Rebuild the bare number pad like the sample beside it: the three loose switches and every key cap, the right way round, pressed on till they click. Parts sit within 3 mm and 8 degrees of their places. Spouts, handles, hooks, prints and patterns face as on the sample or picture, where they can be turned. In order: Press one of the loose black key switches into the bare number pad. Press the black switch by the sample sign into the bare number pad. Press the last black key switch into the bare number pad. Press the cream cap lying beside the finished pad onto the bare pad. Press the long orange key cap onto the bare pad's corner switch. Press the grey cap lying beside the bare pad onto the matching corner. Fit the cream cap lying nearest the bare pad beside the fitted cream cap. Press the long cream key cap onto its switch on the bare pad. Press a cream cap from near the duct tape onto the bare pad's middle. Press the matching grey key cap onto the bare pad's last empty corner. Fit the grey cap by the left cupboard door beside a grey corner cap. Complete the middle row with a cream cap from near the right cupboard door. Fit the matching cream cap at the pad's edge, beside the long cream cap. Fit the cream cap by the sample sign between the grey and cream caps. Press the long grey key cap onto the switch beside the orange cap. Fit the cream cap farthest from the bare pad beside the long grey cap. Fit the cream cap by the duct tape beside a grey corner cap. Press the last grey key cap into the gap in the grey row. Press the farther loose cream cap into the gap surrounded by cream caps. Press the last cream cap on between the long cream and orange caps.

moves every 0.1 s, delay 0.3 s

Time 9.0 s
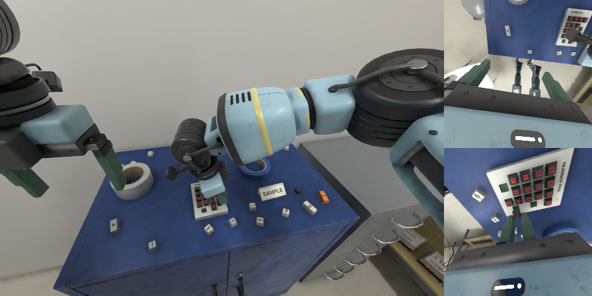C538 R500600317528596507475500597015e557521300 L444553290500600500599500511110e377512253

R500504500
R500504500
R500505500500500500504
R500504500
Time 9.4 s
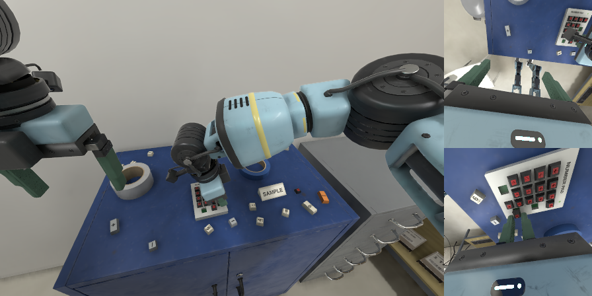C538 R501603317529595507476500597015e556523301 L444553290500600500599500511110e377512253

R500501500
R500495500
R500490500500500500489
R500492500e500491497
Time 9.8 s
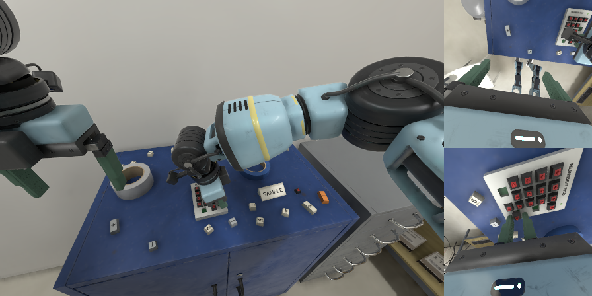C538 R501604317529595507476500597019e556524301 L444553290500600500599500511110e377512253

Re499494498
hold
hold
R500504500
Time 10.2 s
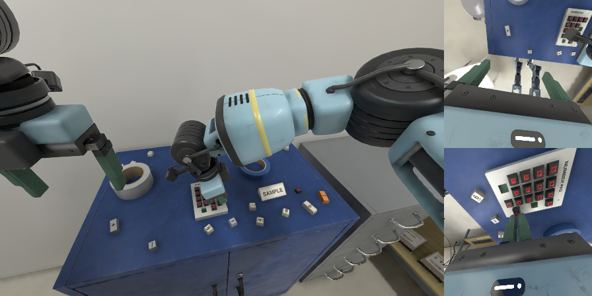C538 R501602317529595507476500597007e556521300 L444553290500600500599500511110e377512253

R500507500
R500510500
R500513500
R502514500
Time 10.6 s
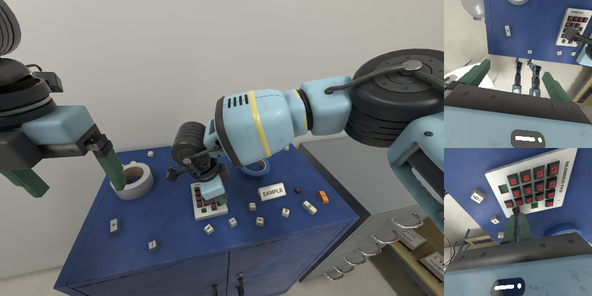C538 R500603317529595507476500597007e556522300 L444553290500600500599500511110e377512253

R502517500
hold
hold
hold
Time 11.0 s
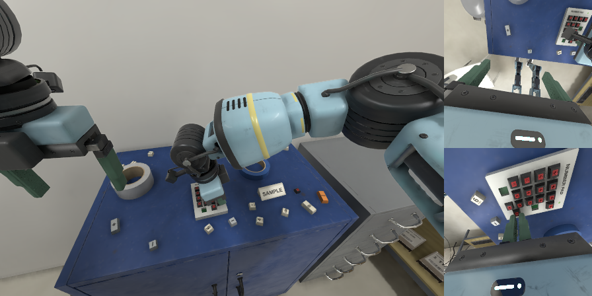C538 R500603317529595508476499597007e555523301 L444553290500600500599500511110e377512254

hold
R501510500
R502505500499499500518
R505491501
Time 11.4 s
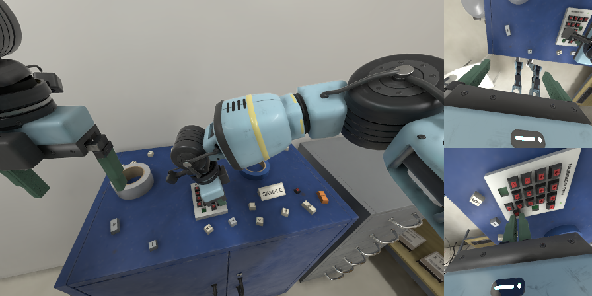C538 R500604317529595507476500597007e555523301 L444553290500600500599500511110e377512254

R513476503
R530469506501499501500
R549476509500498501500
R559485512500497500500e555489491
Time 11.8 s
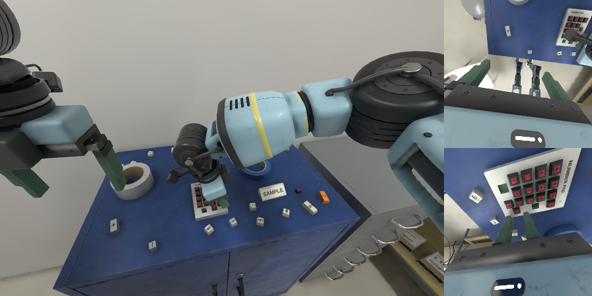C538 R503599317529595507475501597025e559520300 L444553290500600500599500511110e377512253

R561492514500497500500e554493488
R561498513500497500500e553498486
R562502513500497499500
R561508513500497499500
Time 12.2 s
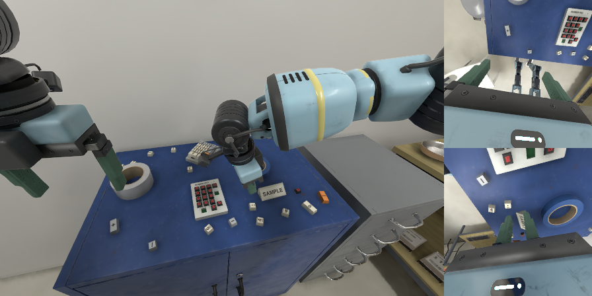C538 R530591323528596509471500596025e581514296 L444552290500600500599500511110e377512253

R558513512500497500500
R547518510500497500500
R534521507e521511491
R518517504
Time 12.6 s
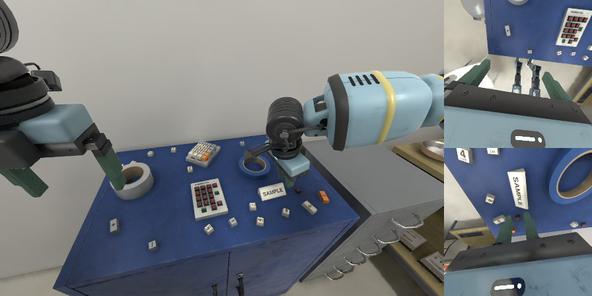C538 R555595328527596510467500594025e603518288 L444552290500600500599500511110e377512253

R506510502
R501505500
R500502500
hold
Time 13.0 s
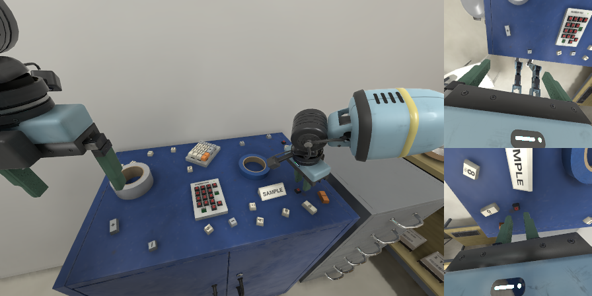C538 R562601329527596510466500594025e610522286 L444552290500600500599500511110e377512253

hold
hold
R500505500500502500500
R501510499500503500500
R501511500500502500500
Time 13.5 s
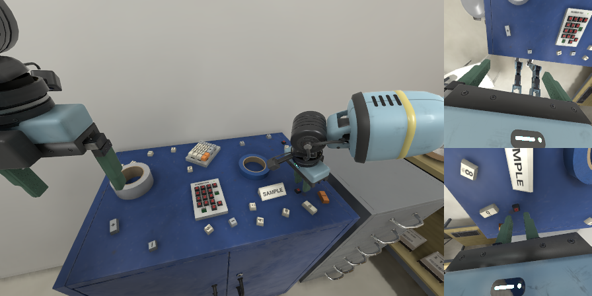C538 R562602329527596510466500594025e609522286 L444552290500600500599500511110e377512253

R500509500500501500500
R500506500
R500503500
hold
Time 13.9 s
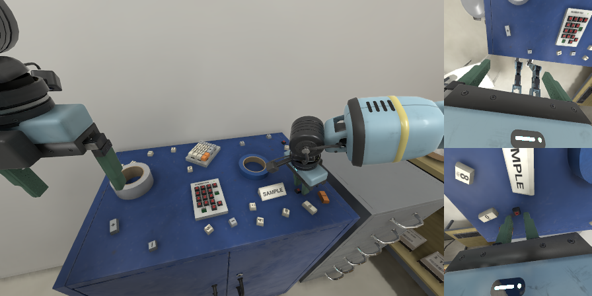C538 R562606329528596509469500595025e609524287 L444552290500600500599500511110e377512253

hold
R500500500500500500489
hold
hold
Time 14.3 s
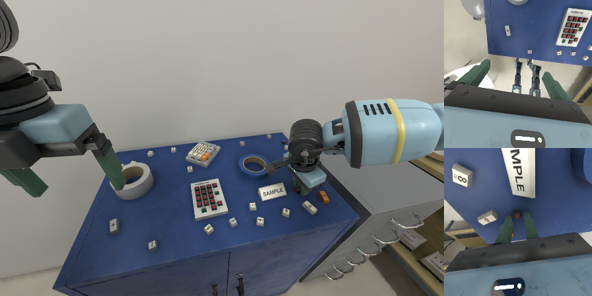C538 R562607329528596509469500595025e609524288 L444552290500600500599500511110e377512253

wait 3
R500497500
R499492500
R492480500
R483470499
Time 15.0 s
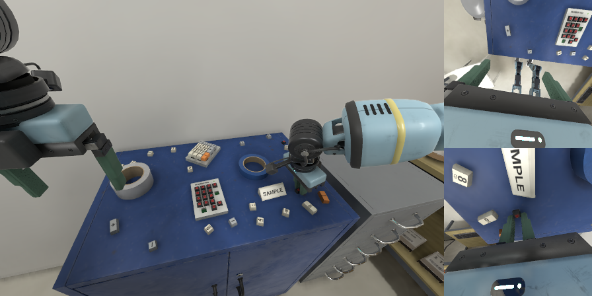C538 R562607329528596509469500595015e609524287 L444552290500600500599500511110e377512253

R467469498500501500500e476480507
R451473497500502500500
R441481496500502500500
R438490496499502500500
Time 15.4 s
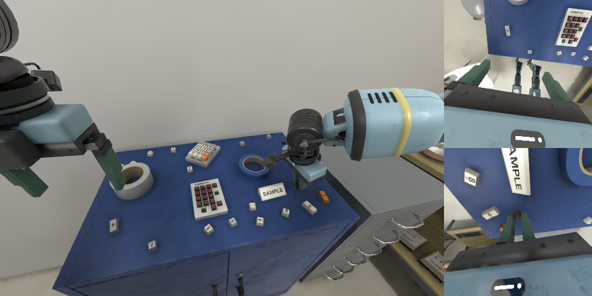C538 R554596329528596509469500595015e604519288 L444552290500600500599500511110e377512253

R437498497499502500500e444496516
R438503497500502500500e443502514
R439508496e444507511
R442513496500502500500
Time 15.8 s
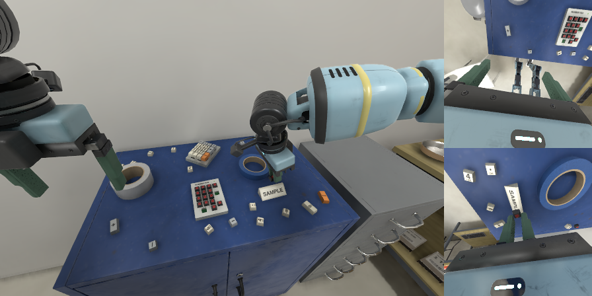C538 R528590327528596508472500596015e582515296 L444552290500600500599500511110e377512253

R451518497
R464520499
R480516500
R493510500
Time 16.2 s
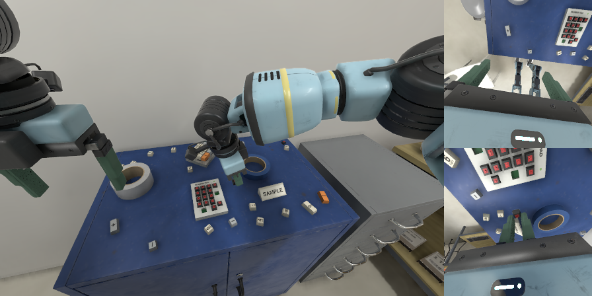C538 R504596326529595507475501597015e559520300 L444553290500600500599500511110e378512253

R500505500
hold
hold
hold
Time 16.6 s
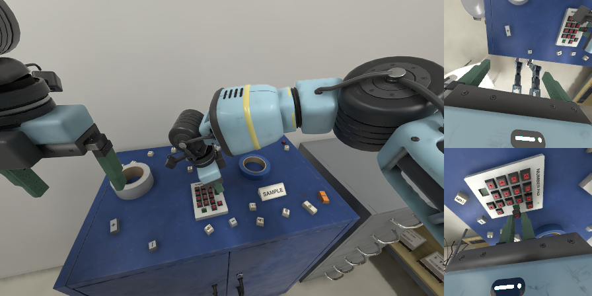C538 R498601326529595507475500597015e553524300 L444553290500600500599500511110e377512253

hold
R500504500500501500500
R500507500
R500507500
R500504501
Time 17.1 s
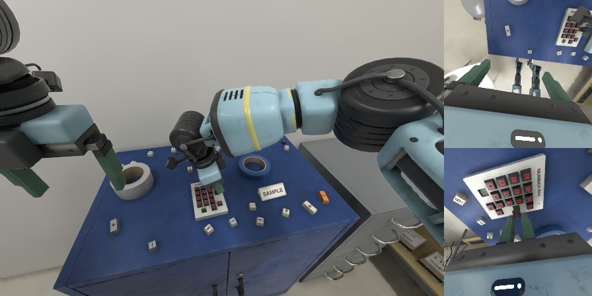C538 R498601326529596507475500597015e553524301 L444553290500600500599500511110e377512253

R500504501
R500505500500500500504
hold
R500501500
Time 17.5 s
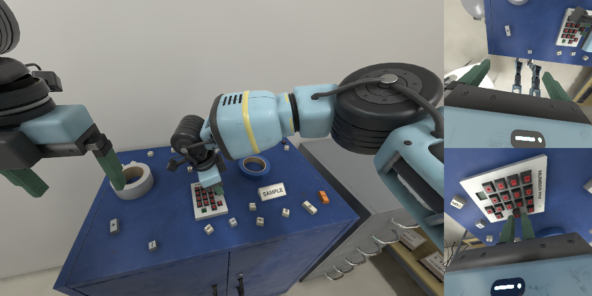C538 R498604326529596507476500597017e553526301 L444553290500600500599500511110e377512253

R500495500
R500490500500500500489
R500492500
hold
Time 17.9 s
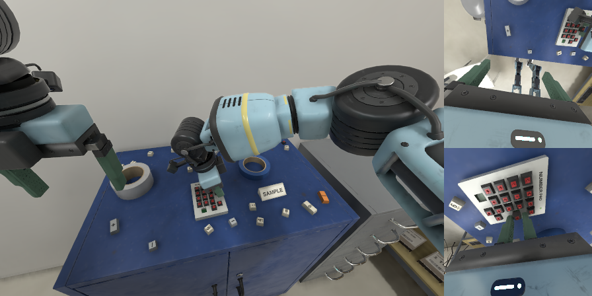C538 R498603326529596507476500597018e553526301 L444553290500600500599500511110e377512253

hold
R500501500
R500504500
R500507500
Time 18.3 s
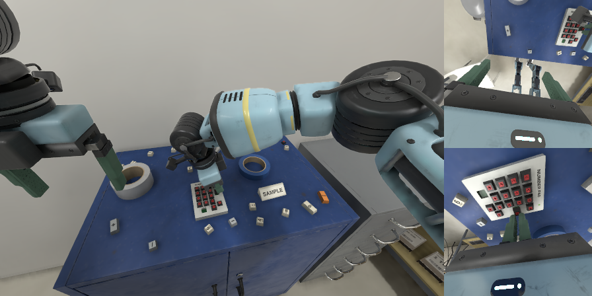C538 R498602326529596507476500597006e553525301 L444553290500600500599500511110e377512253

R500510500
R500514500
R500517500
R500520501
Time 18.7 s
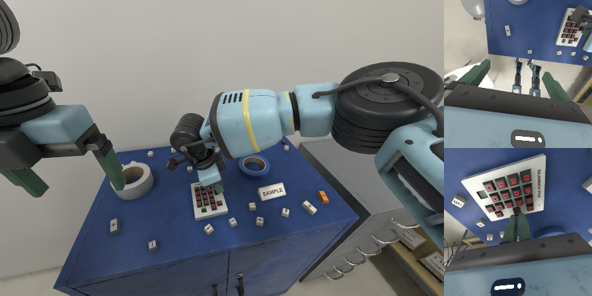C538 R498602326529595508476500597006e553525301 L444553290500600500599500511110e377512254

hold
R500520501
hold
hold
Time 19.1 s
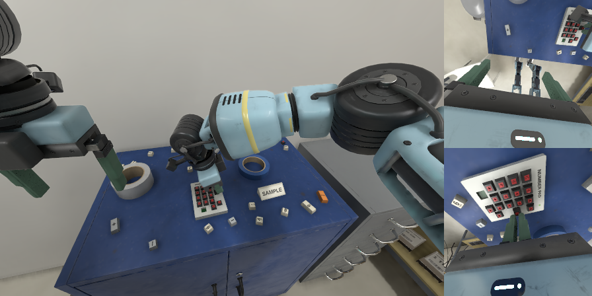C538 R498603327529595508476499597006e552526302 L444553290500600500599500511110e377512254

R500512501
R500505501499499501518
R500500501
R500497501499500500500
hold
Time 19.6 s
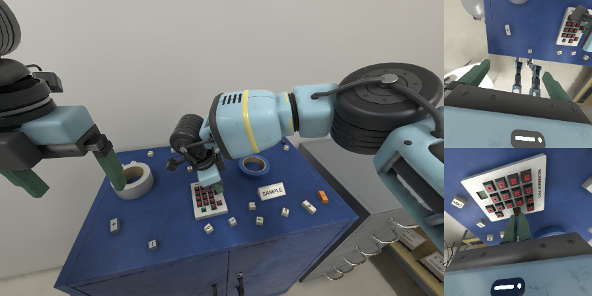C538 R498602326528596508475499597020e553525301 L444553290500600500599500511110e377512253

Re499495498
hold
hold
hold
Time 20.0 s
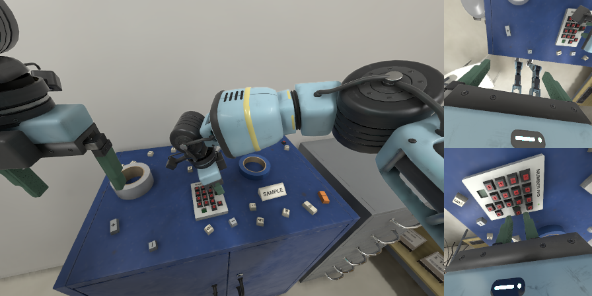C538 R498601326529596507476500597024e553524300 L444552290500600500599500511110e377512253

R500500500
hold
hold
hold
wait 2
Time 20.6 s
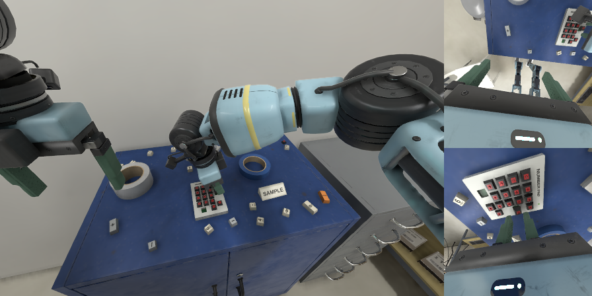C538 R498600326529596507476500597024e553523300 L444552290500600500599500511110e377512253

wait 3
R500501501495500499500
R499501502490500497497
R499502503489501497500
R499503502491501498500
R500504500495500499500
R501505499
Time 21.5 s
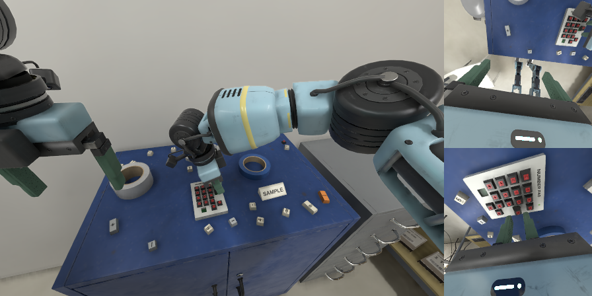C538 R498600326531595498476510597021e550527301 L444552290500600500599500511110e377512253

hold
R501502500
R500502500500500499492
hold
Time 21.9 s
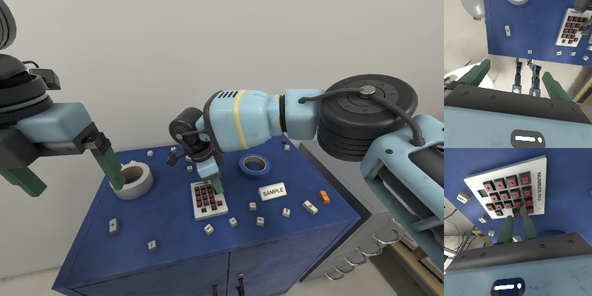C538 R498602326532594492476516596021e549529301 L444552290500600500599500511110e377512253

R501502500
hold
hold
hold
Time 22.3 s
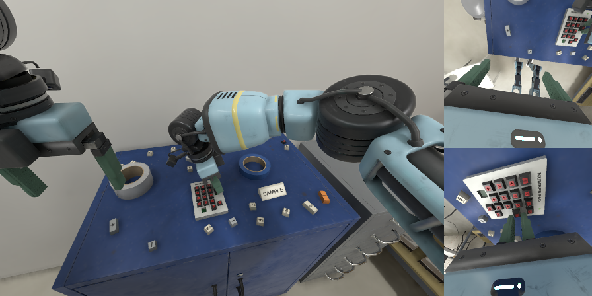C538 R498602326533594492477516596014e548529301 L444552290500600500599500511110e377512253

R501500499504500501500
R501499498509500502500
R500499498510499503500
R500500498509499502500
R500500499506500501500
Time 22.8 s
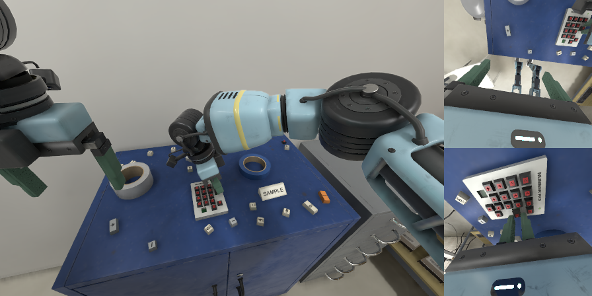C538 R498602326531595500476508597014e550527301 L444552290500600500599500511110e377512253

hold
hold
hold
hold
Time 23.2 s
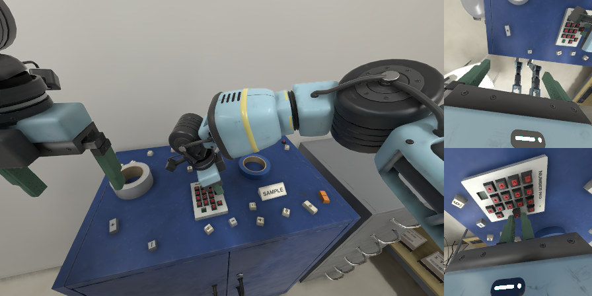C538 R498602325529595507476501597014e552524300 L444552290500600500599500511110e377512253

R500501500
R500501501
R500502501
R500503500
R500504500
hold
R500503500
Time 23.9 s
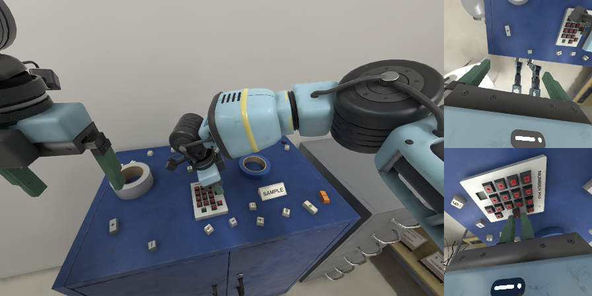C538 R498602326529595507476501597014e552525300 L444552290500600500599500511110e377512253

hold
hold
R500502499
hold
hold
R500503499
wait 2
R500501499
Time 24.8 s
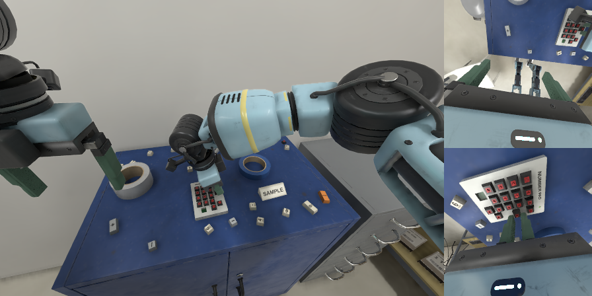C538 R498603326529595507476501597014e552525300 L444552290500600500599500511110e377512253

R500499499
hold
hold
R500501500
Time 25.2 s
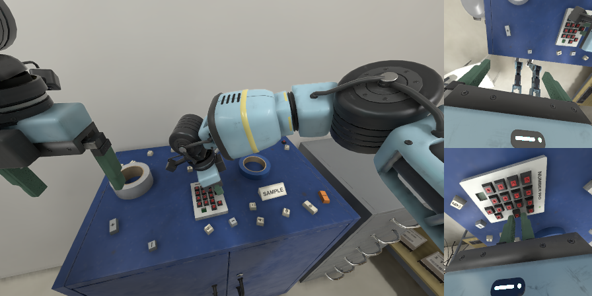C538 R498602325529595507476501597014e552524300 L444552290500600500599500511110e377512253

R500502500
R500503500
R500504500
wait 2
R500505500500500500495
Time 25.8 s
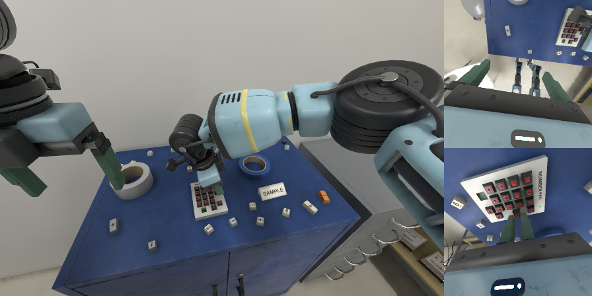C538 R498602326529595507476501597014e552525301 L444552290500600500599500511110e377512253

R500506500
R500508500
R500509500
R500510500
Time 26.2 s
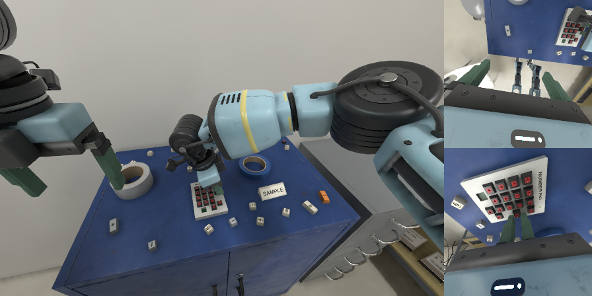C538 R498603326529595507476500597014e552525301 L444552290500600500599500511110e377512253

R500511500
R500510500
hold
hold
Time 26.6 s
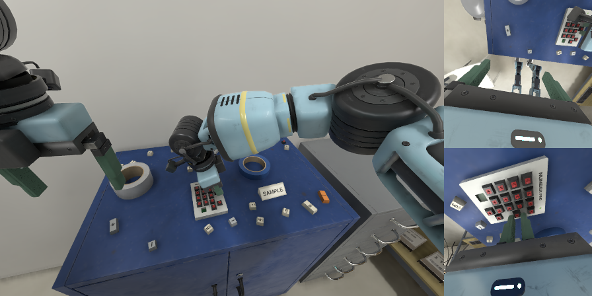C538 R498604326529595507476500597014e552526301 L444552290500600500599500511110e377512253

R500505500
R500501500499500500510
R500500500500500500506
R500499500
R500496500
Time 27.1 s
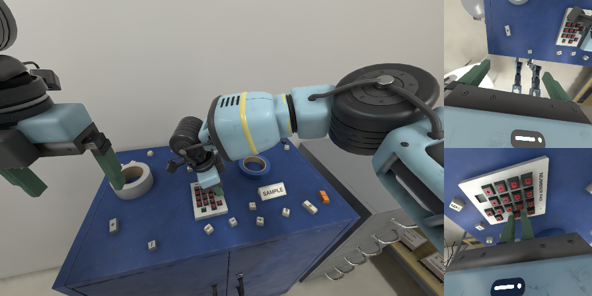C538 R498604325530595506476501597023e552525301 L444552290500600500599500511110e377512253

R501491501500499500504
R508481507500498500500
R517473516501497499500
R530472529502495498500e521484497
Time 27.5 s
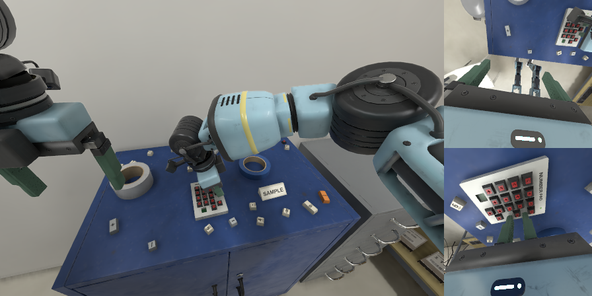C538 R499601326530595507475500597024e552524300 L444552290500600500599500511110e377512253

R540477539502493497500e526487497
R546483545502492497500e527494499
R548490546502491496500e526499499
R549493547503491496500
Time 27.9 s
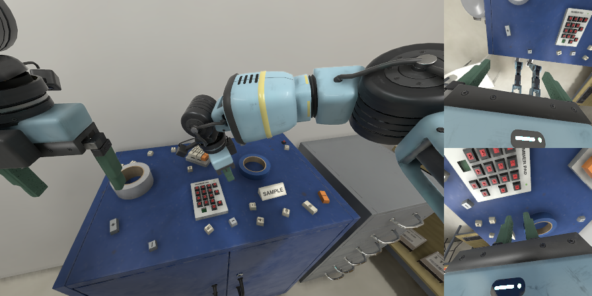C538 R513591340531594512467499594024e561519300 L444553290500600500599500511110e377512253

R549495547503491496500
R549498547503491496500
R549501547503492495500
R548505547502492495500
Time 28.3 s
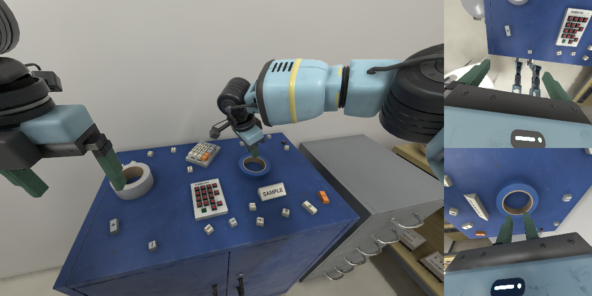C538 R531588358534592519456498590024e571520300 L444553290500600500599500511110e377512253

R548508547502491495500
R547513546503491495500
R545517544503492495500
R536522536502494496500
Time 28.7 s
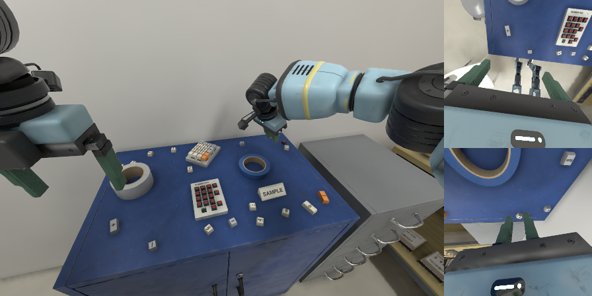C538 R555590381538589527443499582024e575527301 L444552290500600500599500511110e377512253

R525524526502495497500
R513519514
R503512506
R499505501
